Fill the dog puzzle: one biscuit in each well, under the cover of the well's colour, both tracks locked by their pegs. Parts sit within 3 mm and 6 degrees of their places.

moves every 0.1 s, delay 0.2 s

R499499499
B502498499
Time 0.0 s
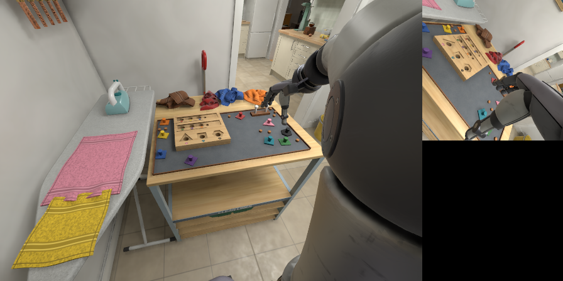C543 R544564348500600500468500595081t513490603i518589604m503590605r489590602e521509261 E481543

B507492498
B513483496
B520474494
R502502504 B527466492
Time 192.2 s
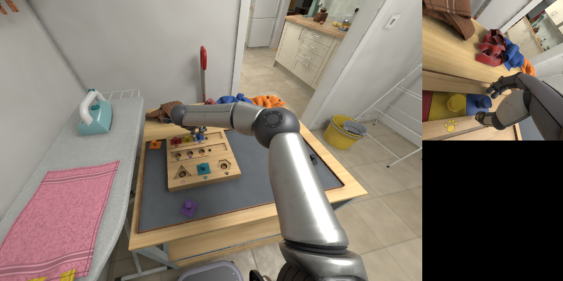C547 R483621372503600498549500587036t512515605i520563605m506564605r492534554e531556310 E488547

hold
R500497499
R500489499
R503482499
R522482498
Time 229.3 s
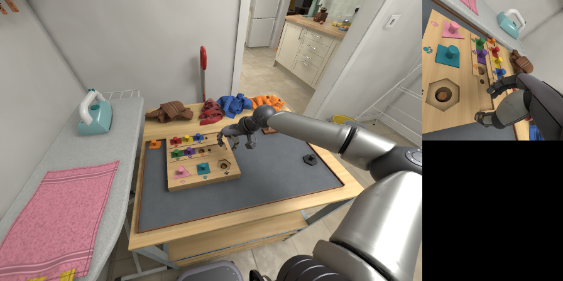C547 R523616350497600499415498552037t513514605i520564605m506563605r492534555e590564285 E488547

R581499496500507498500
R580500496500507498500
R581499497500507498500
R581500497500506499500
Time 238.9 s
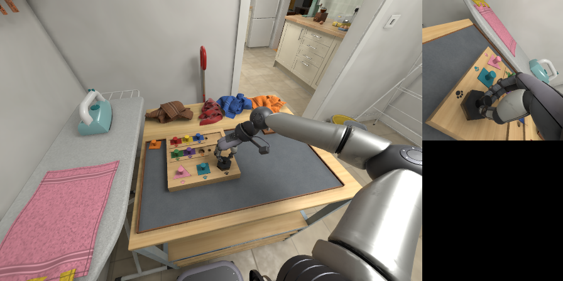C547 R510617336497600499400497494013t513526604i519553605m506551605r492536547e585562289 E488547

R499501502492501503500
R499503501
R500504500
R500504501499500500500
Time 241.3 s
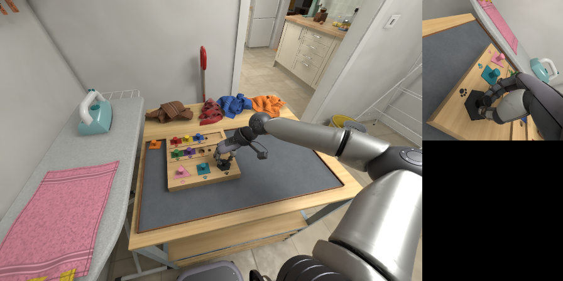C547 R510621336498600503400498494017t513524605i520555605m506553605r492536547e586563289 E488547

Ri500506500
Rr500499504
Rr500499504
Rr500499504
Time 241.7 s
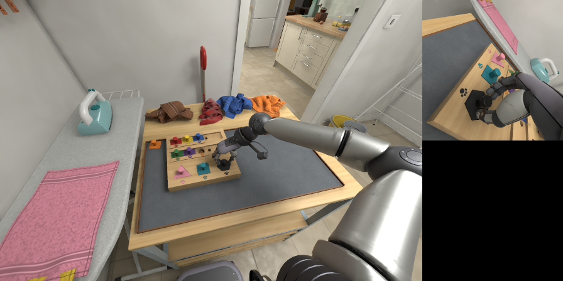C547 R510621336498600503400498494035t512516605i520563605m506563605r492535551e586563289 E488547

Rr500499504
hold
hold
hold
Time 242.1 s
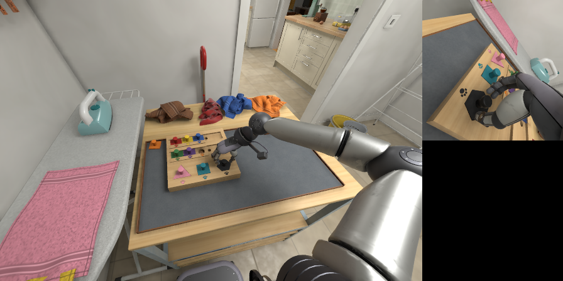C547 R510621336498600503400498494036t512515605i520563605m506563605r492534555e586563289 E488547

hold
R499497500
R499490500
R496481501
R479479507500504500500e488491510
R459482516500509500500e474487522
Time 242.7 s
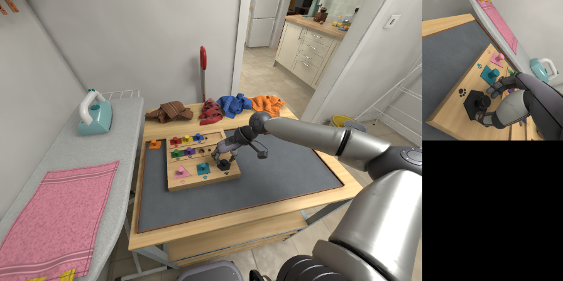C547 R509617336498600503400498494036t512515605i520563605m506563605r492534556e586562289 E488547

R440489524499515500500
R429494529499520500500
R425497530499524500500
R424499530500526500500
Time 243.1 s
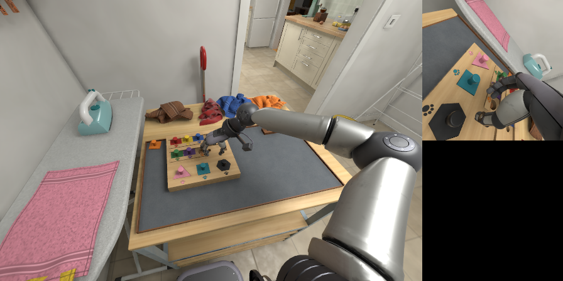C547 R494614343499600502400498508036t512515605i520563605m506563605r492534556e574557297 E488547

R423499531500528500500
R423499531500529500500
R423499531500529500500e412486510
R424500531500528500500
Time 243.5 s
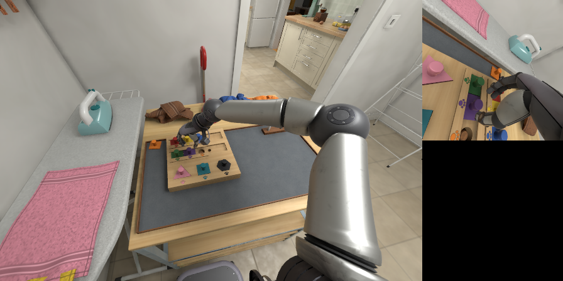C547 R469614353500600501407499538036t512515605i520563605m506563605r492534556e550548306 E488547

R425504531500526500500
R428508529500524500500
R439517524501519500500
R453523518501514500500
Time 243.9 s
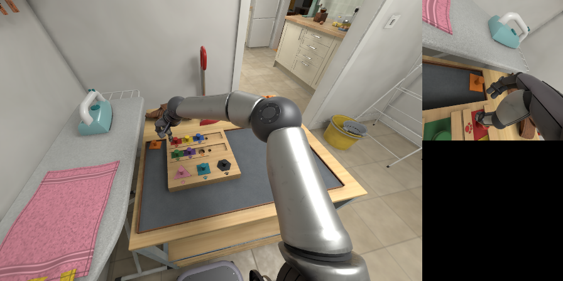C547 R445615364501600499423501564036t512515605i520563605m506563605r492534556e520550307 E488547

R472525511501509500500
R487521505
R496513501
R500506499501501501500
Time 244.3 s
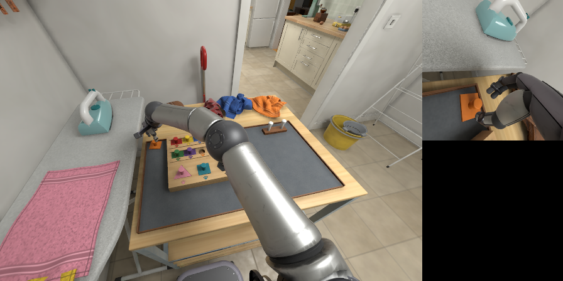C547 R433623369501600499432501573036t512515605i520563605m506563605r492534556e504562305 E488547

R500501499
hold
hold
R500504500t500505500i500497500m500496500
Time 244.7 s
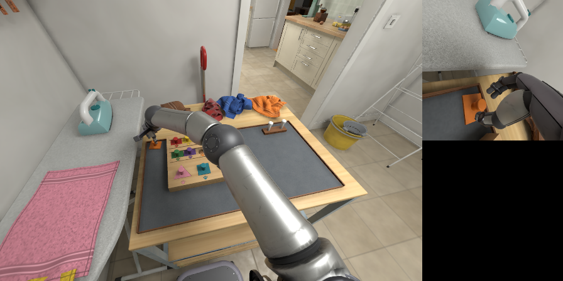C547 R432624369500600500433500574036t512515605i520563605m506563605r492534556e504563305 E488547

R501508500500500499500t500506500i500496500m500495500
R501511499t500506500i500496500m500495500
R500510499t500505500i500496500m500495500
Rt500505500i500496500m500495500
Rt500505500i500496500m500495500
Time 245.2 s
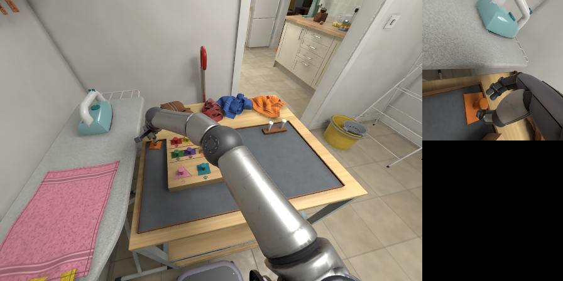C547 R432627369500600500433500574026t513521605i520559605m506558605r492534556e503565305 E488547

R500500499t500505500i500496500m500495500
Rt500505500i500496500m500495500
Rt500500499i500496500m500499500
Rt500504499i500499500m500498499
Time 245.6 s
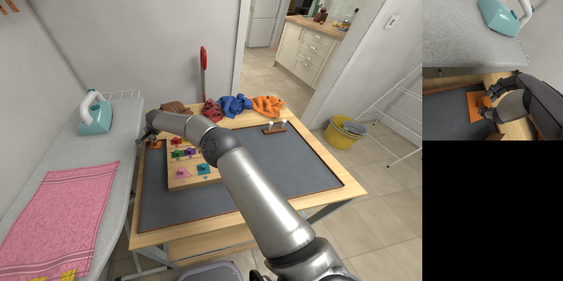C547 R432628369501600500433500574016t513525605i520554605m506553606r492534556e503565305 E488547

Rt501509497i500498499m499497498r500500499
Rt501513497i499497499m499495498r500500497
R500495499t501513496i499496498
R500486499m500495498
R504472499i499494498r500500498
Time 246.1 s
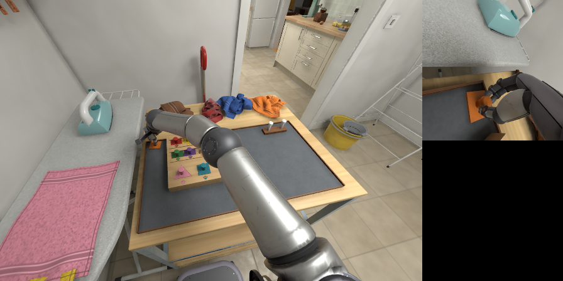C547 R432628369501600500433500574014t513527604i520554605m505552605r492534554e503565305 E488547

R512457497499499500500r500500498
R528451495497498500500t500510497r500500498
R547455492496496500500e552458506
R562467490495496500500r500500498e566461505
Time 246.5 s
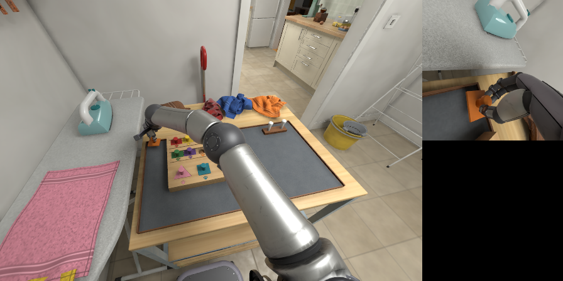C547 R435619369501600500432501574013t513528604i520555605m505552605r492534551e508557305 E488547

R572480489495495499500e572470503
R576490488495495499500e573478499
R577497487495495499500r500501498e573487496
R578500487495495499500
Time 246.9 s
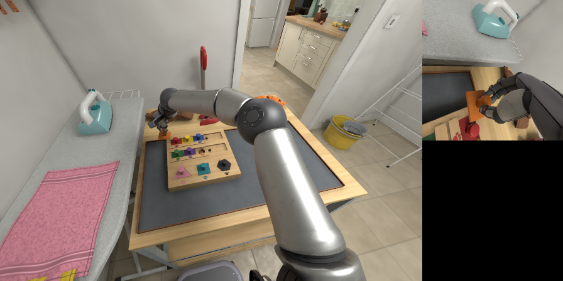C547 R454609366501600495429505570013t513527604i520554605m505552605r492534549e530545306 E488547

R578501487494495499500
R575503488495495499500
R570507488495496499500r500501499
R558514490496497499500
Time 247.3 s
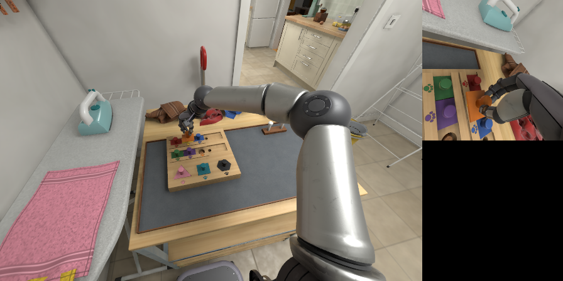C547 R480609362502599489425509566013t513527604i520554605m505552605r492535548e553544303 E488547

R543519492497498499500
R526521495
R513519497499499499500
R505513498
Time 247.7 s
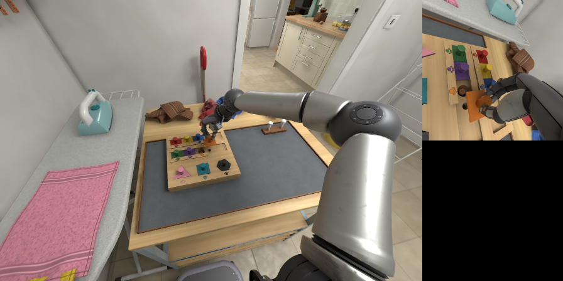C547 R499613359503599485423512563013t513527604i520554605m505552605r492536547e565547299 E488547

R501507499
hold
hold
hold
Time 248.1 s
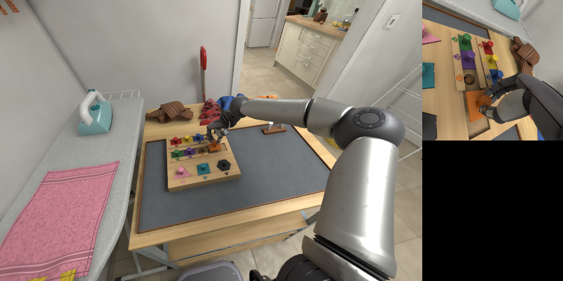C547 R501618358504599485423513562013t513527604i520554605m505552605r492536547e566549300 E488547

R499502499501499500500e504506500
R500505498502499501500e505505499
R500505500e504505500
R499503502502500501500e501502500
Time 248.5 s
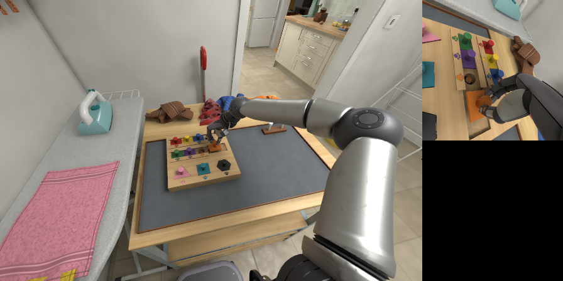C547 R501619358504599485422512562013t513527604i520554605m505552605r492536547e567550300 E488547

R498501501502500500500
R498501500503500500500
R500502497506500501500
R500503496509500502500
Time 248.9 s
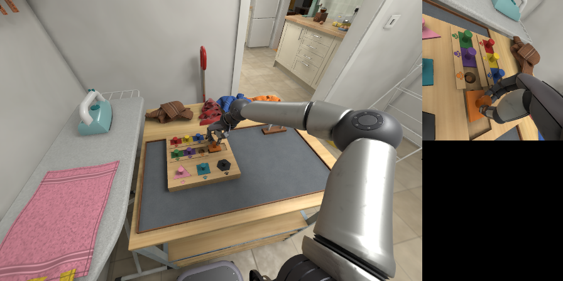C547 R501620359503599488422510562013t513527604i520554605m505552605r492536547e567550300 E488547

R501503495511500502500
R500502494511500502500
R500502495508500502500
hold
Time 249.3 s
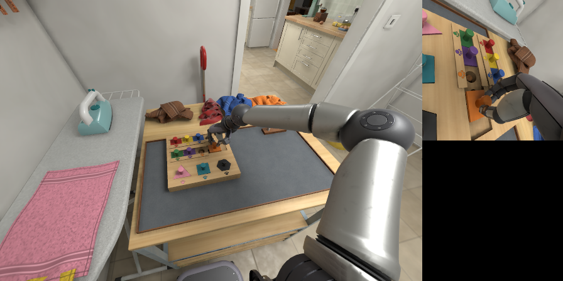C547 R502621358501600499422502562013t513527604i520554605m505552605r492536547e569548297 E488547

hold
hold
hold
R493500497
R487500496
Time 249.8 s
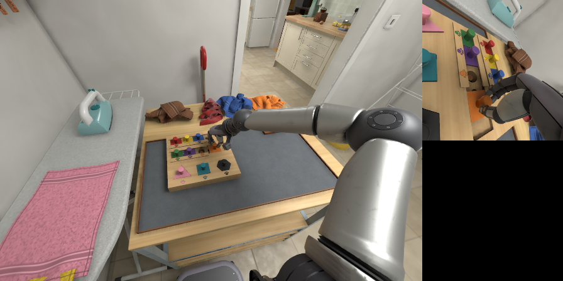C547 R502621357500600502422498562013t513527604i520554605m505552605r492536547e570547296 E488547

R476500494
R470500492
R469500492
R473500493
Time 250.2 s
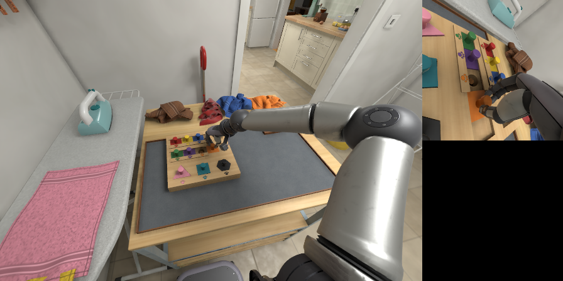C547 R496621356500600502422498562013t513527604i520554605m505552605r492536547e564544298 E488547

R480500495e484495504
R486500496e490497503
R491500497
hold
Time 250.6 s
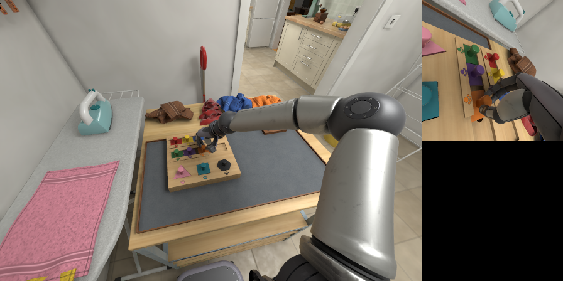C547 R489621355500600502422498562013t513527604i520554605m505552605r492536547e558541299 E488547

hold
Rt499510497
hold
hold
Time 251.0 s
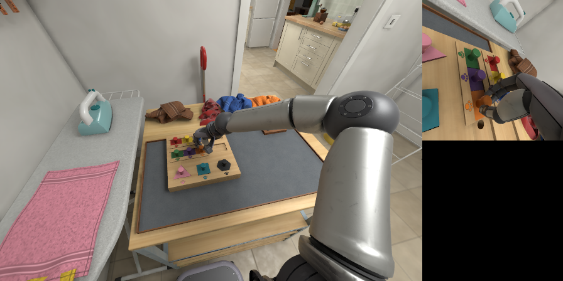C547 R487621354500600502422498562015t512526605i520555605m505552605r492536547e557541300 E488547

Rt500505499i500497499m500497499
Rt501500500i500501500m500499500
Rt500499500i500502500m500502500
Rt500497500i500503500m500503500
Rt500497500i500504500m500504500
Rt500491500i500508500m500509500r500499502
Rt500490500i500508500m500510500r500499504
Ri500505500r500499505
Rr500499505
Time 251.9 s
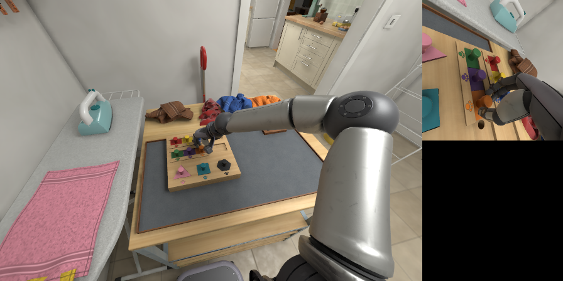C547 R487622354500600502422498562031t512518605i520563605m505561605r492535549e557541300 E488547

Rr500499504
Rr500499503
Rr500500502
hold
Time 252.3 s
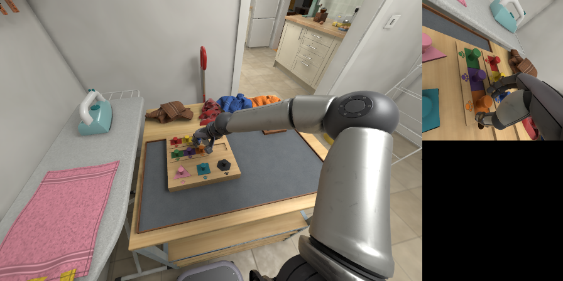C547 R487622354500600502422498562038t512514605i520565605m505565605r492534554e557541300 E488547

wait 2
R499498500
R499493499
R499484499
R510478504500503500500
R529478513500510500500
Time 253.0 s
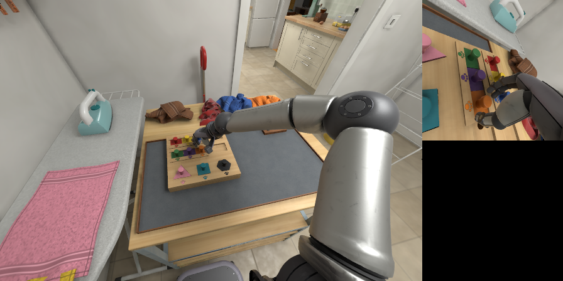C547 R487621354500600502422498562038t512514605i520565605m505565605r492534555e558541299 E488547

R550484523500518500500
R565491530500525500500e522495484
R571495533500531500500e516493485
R573498534499536500500e508491488
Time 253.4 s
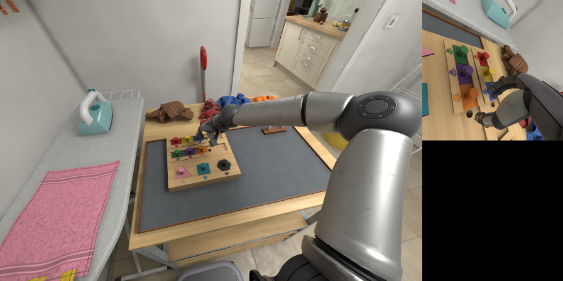C547 R498614359500600502430498572038t512514605i520565605m505565605r492534555e564539295 E488547

R574498534499539500500e499488492
R574499535499541500500e493489496
R574498535500542500500e490493501
R574499535500541499500e489500506
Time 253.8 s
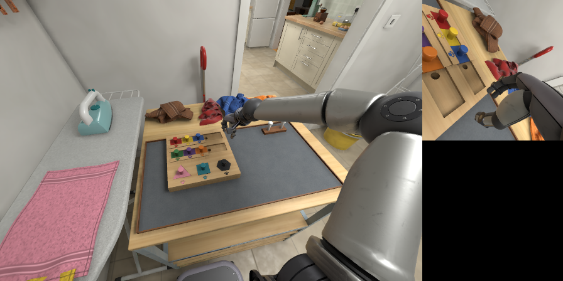C547 R525614372500600501470499595038t512514605i520565605m505565605r492534555e566536292 E488547

R574499535500539499500e492507510
R573499535500536499500e495515514
R568500532500531500500
R559501527500524500500
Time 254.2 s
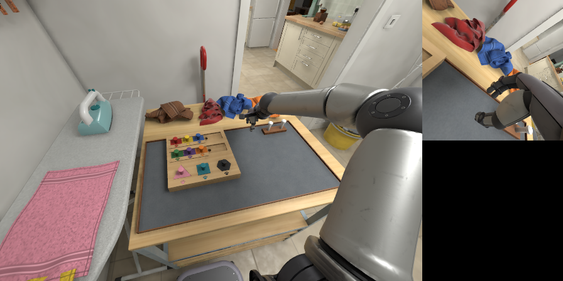C547 R547614382500600500510500600038t512514605i520565605m505565605r492534555e564538294 E488547

R545503521500516500500
R529505513500510499500
R516505507
hold
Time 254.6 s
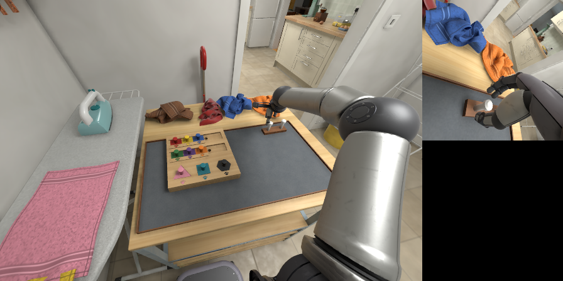C547 R566615391499600500536501593038t512514605i520565605m505565605r492534555e564545299 E488547

R501501500
hold
hold
hold
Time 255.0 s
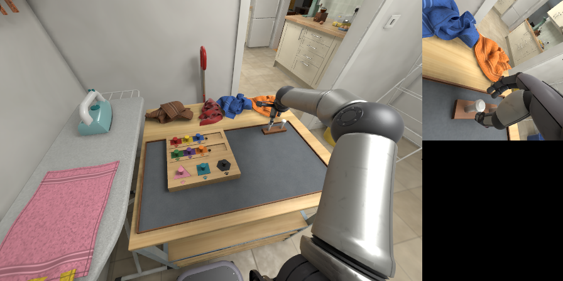C547 R569616392500600500538500592038t512514605i520565605m505565605r492534555e564546300 E488547

R499504498t500504500i500497500m500496500
R499508498501500500500t500505500i500496500m500495500
R499511498t500505500i500496500
R499510498t500505500i500496500m500495500
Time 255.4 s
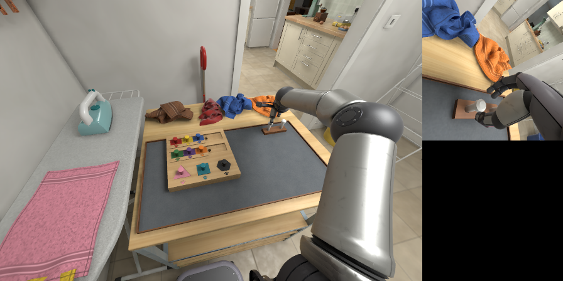C547 R569617392500600500538500592033t512517605i520562605m505562605r492534555e563547300 E488547

R499507499t500504500i500496500m500495500
R499503499t500504500i500496500m500495500
Rt500505500i500496500m500495500
Ri500496500m500495500
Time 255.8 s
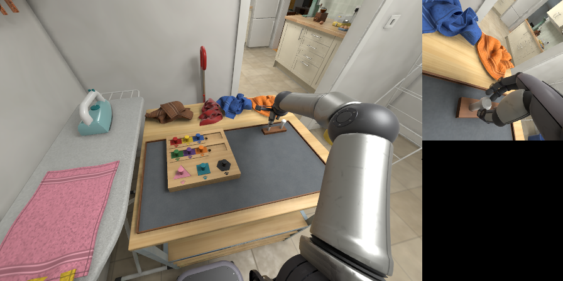C547 R569620392500600500538500592022t512522605i520558605m505556605r492534555e563547300 E488547

Rt500504500i500496500m500495500
Rt500500499i500496500m501500500
Rt501505499i500499500m500499499
Rt501511497i499498499m500496498r500500498
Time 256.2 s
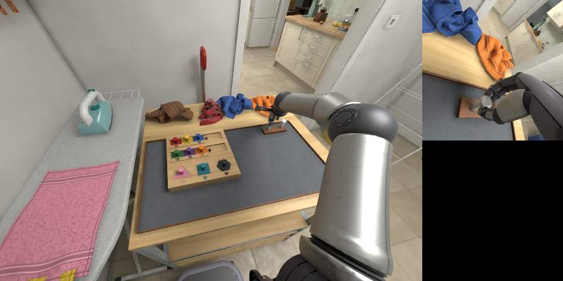C547 R569620392500600500538500592017t512523605i520554605m505552606r492534555e563547300 E488547

R499494499t502516495i499496498m500494497
R499485499t501511497m500495498r500500497
R491475497m500494498
R477466493i499494499r500500498
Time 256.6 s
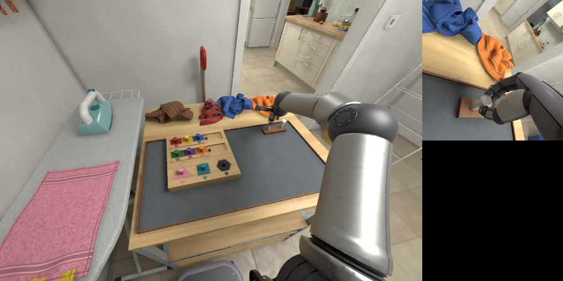C547 R569619392500600500538500592015t513526604i520555605m506553605r492534553e563547300 E488547

R457467489t501511497r500500498e486473490
R440474485500500501500
R428485482r500500498
R423493481i499494498m499493497r500500498
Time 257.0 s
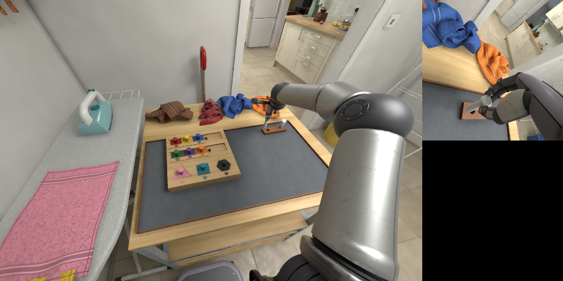C547 R558609390500600501538499592015t513526604i520554605m506552605r492534551e559539297 E488547

R422497480500500501500t501512496r500500498
R422499480t501514496i499493498r500501498e456484497
R422499480501500502500t501515495m500493497e457488497
R422500480e456492497
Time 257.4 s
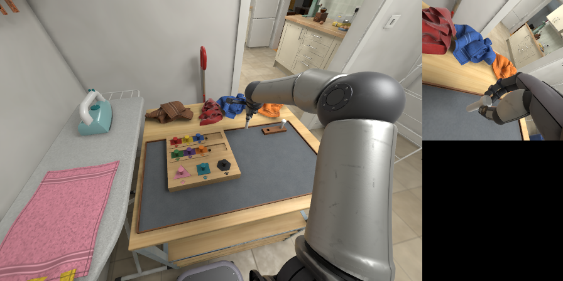C547 R532608383499600501538500592015t513526604i520554605m505552605r492534548e545531296 E488547

R424500481r499501499e456495497
R427501482e458499497
R436502484500500501500
R448503486
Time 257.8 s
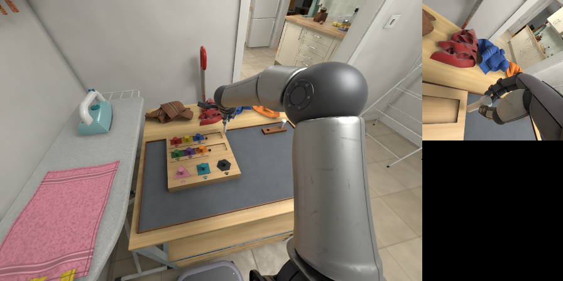C547 R507608378498600502539499592014t513526604i520554605m505552605r491536547e530529295 E488547

R463505490
R478507493
R489507497
hold
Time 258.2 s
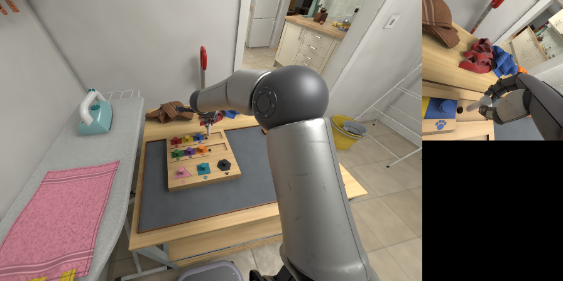C547 R493610374497600502539500592014t513526604i520554605m505552605r491536547e521530295 E488547

R498502499
R499500499
hold
hold
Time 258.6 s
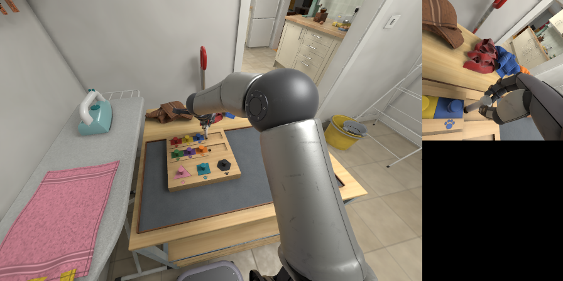C547 R492611374497600502539500592014t513526604i520554605m505552605r491536547e520531295 E488547

R501500499
R501500500
R501503500
R500505500
R500506499
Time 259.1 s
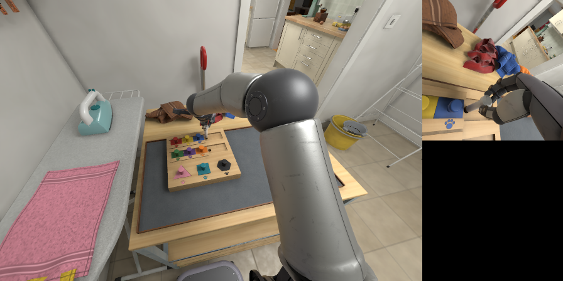C547 R492611374497600502539500592014t513526604i520554605m505552605r491536547e520531295 E488547

R499505499
R500505499
R500505499
R500505499
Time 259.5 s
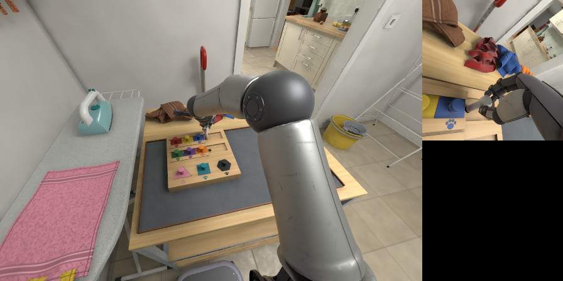C547 R492614374497600501539500592014t513526604i520554605m505552605r491536547e520532296 E488547

R499505499
Rt500514495
hold
hold
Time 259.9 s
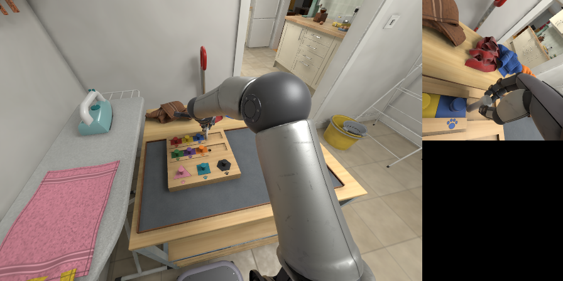C547 R492615374496600502539500592014t513526604i520554605m505552605r491536547e519532296 E488547

R500501499t500511497i499494498m500494498
R500500499t500504499i500498499m500498499
Rt500499500i500501500m500501500
R500499499t500498500i500502500m500502500
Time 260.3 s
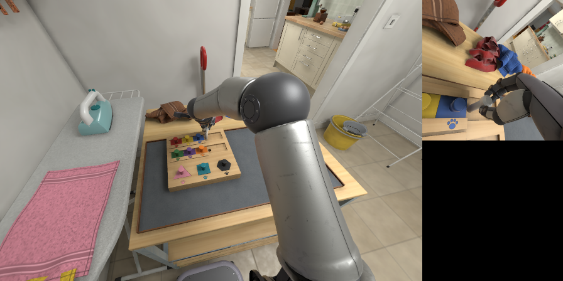C547 R492615374497600502539500592015t512526604i520554605m505552605r491536547e519532296 E488547

Rt500497500i500504500m500503500
Rt500496500i500505500m500504500
R499498499t500491500i500508500m500510500r500499504
R499496499r501498505
R499489499r501498506
